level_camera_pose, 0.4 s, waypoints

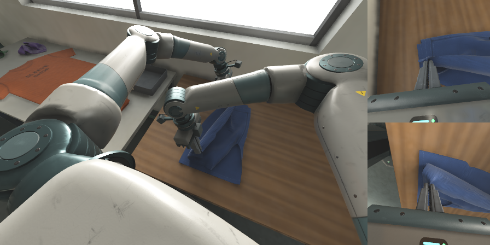R 58 527 241, 30 95 -12, 37 0 93, 5. L 280 552 572, 49 85 -19, -37 0 -93, 3. Base. Head 32 54. Camera 1434, 0 81 59, 100 0 0
R515632310530595488537500593005 L570638393549585481463500407003 B500500500 E500500

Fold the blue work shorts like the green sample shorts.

R527618305532594486537501593000 L578630389551584481463501407005
